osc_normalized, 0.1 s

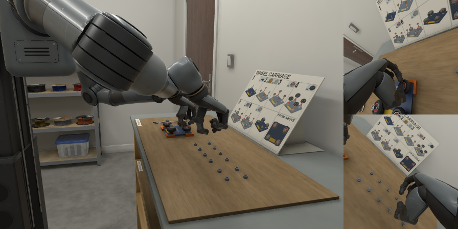R 510 -110 998, 0 0 -100, 98 19 0, 8, tips 17 29 108, 25 64 109, 6 43 75, -13 40 66. L 502 165 950, 0 0 -100, -79 -62 0, 1, tips 17 -32 107, 25 -57 109, 6 -44 70, -13 -40 62. Base. Camera 243 -835 1243, 19 95 -23, 98 -19 0

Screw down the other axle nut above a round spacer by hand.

[0.000, 0.000, 0.000, 0.000, 0.000, 0.000, 0.82, 0.000, 0.000, 0.000, 0.000, 0.000, 0.000, 0.000, 0.000, 0.000, 0.000, 0.000, 0.000, 0.001, 0.002, -0.003, 0.000, 0.000, -0.118, 0.99, 0.000, 0.000, 0.000, 0.000, 0.000, 0.000, 0.000, 0.000, -0.008, 0.000, 0.000, 0.000, 0.000, 0.000, 0.000]
